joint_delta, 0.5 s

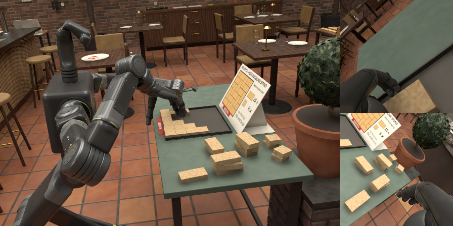R joints 108 81 -59 128 -78 91 -149, 332 -290 349, 0 0 -100, 94 35 0, 96, tips 15 -12 123, 21 106 124, 4 106 125, -13 107 122, -28 104 102. L joints 70 51 -76 79 40 -98 112, 533 458 31, 0 4 -100, -8 -100 -4, 61, tips 16 -7 124, 24 -83 125, 7 -83 125, -11 -42 56, -22 -41 51. Torso joints 269. Base. Camera 198 -1231 783, 15 90 -41, 98 -19 -7

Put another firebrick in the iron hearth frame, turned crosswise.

L502505498484486510484503t499500500i500497500m500497500r500502508l500502507 B500500500
